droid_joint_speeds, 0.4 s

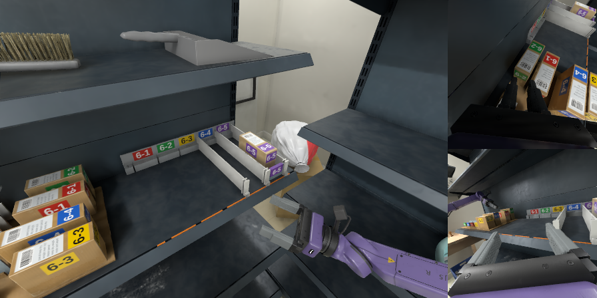R joints 90 76 64 122 56 -40 38, 472 -119 967, 40 90 15, 91 -41 1, 94. L joints 93 98 104 83 99 91 -78, 484 553 1050, 60 -46 -65, -61 -79 1, 23. Torso joints 666. Base. Head 0 34. Camera 138 0 1400, 82 0 -57, 0 -100 0

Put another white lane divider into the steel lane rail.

[0.01, 0.01, 0.00, 0.01, -0.01, 0.01, 0.01, 0.00, -0.31, -0.02, 0.15, -0.80, -0.27, 1.10, -1.54, 0.75, -0.004, 0.000, 0.000, 0.000, 0.00, 0.00]
